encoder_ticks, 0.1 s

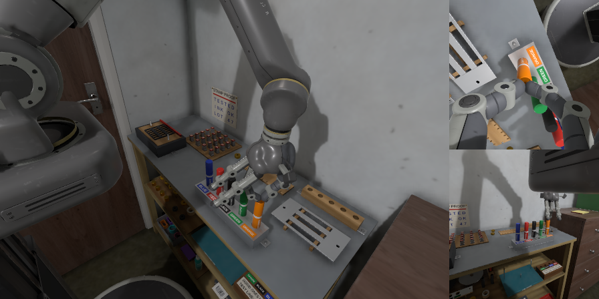R joints -9 46 -42 122 -115 -44 -28, 439 -192 162, -5 3 -100, -84 53 6, 0, tips 0 -11 174, 30 129 153, 0 11 175, -30 126 155. Torso joints 913. Base. Camera 80 -430 584, 57 61 -55, 74 -67 2
1941,2568,1570,3436,736,1552,1731,0,0,-11,174,30,129,153,0,11,175,-30,126,155,913,0,0,2048

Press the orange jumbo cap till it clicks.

1927,2558,1558,3444,723,1540,1748,0,0,-11,175,30,128,153,0,7,176,-30,126,156,912,0,0,2048
